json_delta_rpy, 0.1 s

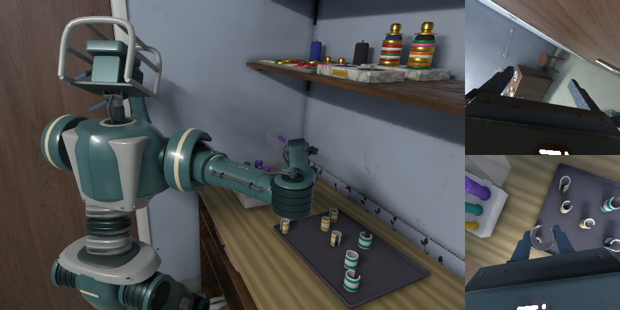R 312 -507 165, 42 -10 -90, -24 -97 0, 44. L 243 329 452, -49 75 -44, 45 -22 -87, 110. Base. Camera -659 -573 667, 88 30 -36, 32 -95 1

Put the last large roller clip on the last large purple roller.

{"right": {"position": {"x": 17.1, "y": 10.2, "z": 0.1}, "rotation": {"roll": 0.3, "pitch": 0.4, "yaw": -3.9}, "grip": 0.36}}
